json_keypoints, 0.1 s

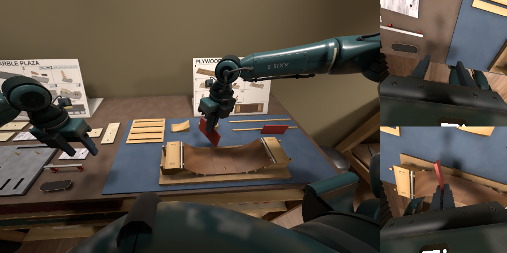R 425 -183 1021, -4 15 -99, 26 -95 -16, 5. L 443 238 1012, 0 -1 -100, -22 -98 1, 60. Base. Head -15 45. Camera 108 -22 1378, 68 -19 -71, -26 -96 0
{"right": {"points": [430.1, -201.2, 1139.3, 422.0, -171.1, 1022.8, 428.5, -194.6, 1018.8]}, "left": {"points": [443.4, 238.6, 1131.7, 434.3, 198.9, 1012.0, 451.8, 276.8, 1011.5]}, "base": [0.0, 0.0, 0.000], "head": [-0.267, 0.784]}

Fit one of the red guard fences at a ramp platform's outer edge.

{"right": {"points": [416.7, -143.3, 1142.7, 414.3, -110.7, 1026.7, 416.0, -130.3, 1022.9]}, "left": {"points": [443.4, 238.7, 1131.0, 434.2, 198.9, 1011.3, 451.7, 276.9, 1010.7]}, "base": [0.0, -0.1, 0.000]}
